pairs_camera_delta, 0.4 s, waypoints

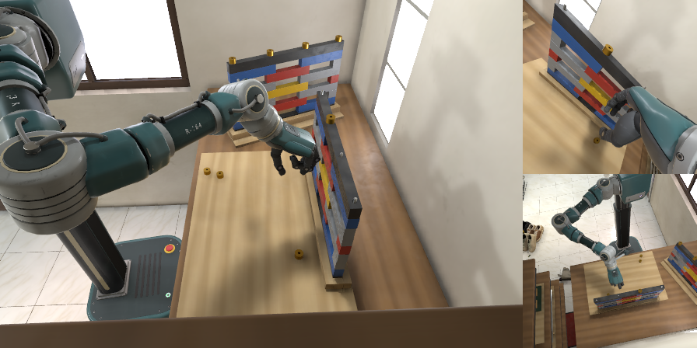R 69 -12 744, 2 72 69, 98 -15 13, 30, tips 15 24 124, 24 69 126, 6 70 125, -10 40 66, -22 39 60. Base. Camera 743, -2 -72 -70

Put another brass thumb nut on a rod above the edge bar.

position x=-24 y=+101 z=+14 rotation rx=-0.3 ry=-18.2 rz=-17.9 grip=-1 thumb thumb_x=+0 thumb_y=+0 thumb_z=+0 index index_x=+0 index_y=+0 index_z=+0 middle middle_x=+0 middle_y=+0 middle_z=+0 ring ring_x=+0 ring_y=+0 ring_z=-1 little little_x=+0 little_y=+0 little_z=+0 | base forward=+0 left=+0 turn_left=+0.0
